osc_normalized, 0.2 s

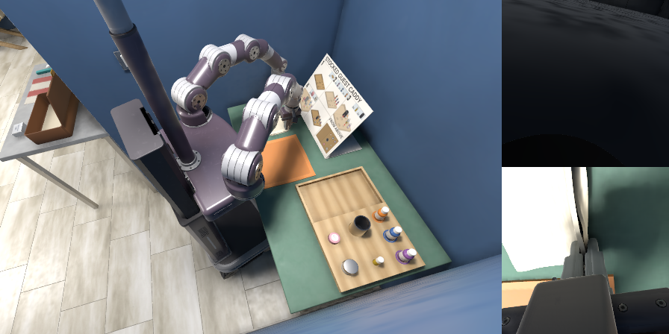R 477 109 22, -9 4 -100, 95 -28 -9, 7. L 542 316 21, -9 4 -100, 95 -29 -10, 5. Base. Camera -88 -554 973, 24 49 -84, 84 -53 -7

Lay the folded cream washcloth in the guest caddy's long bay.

[-0.069, 0.025, 0.105, -0.023, -0.055, -0.004, 0.91, -0.062, 0.019, 0.101, -0.014, -0.056, 0.000, 1.00, 0.000, 0.000, 0.000]
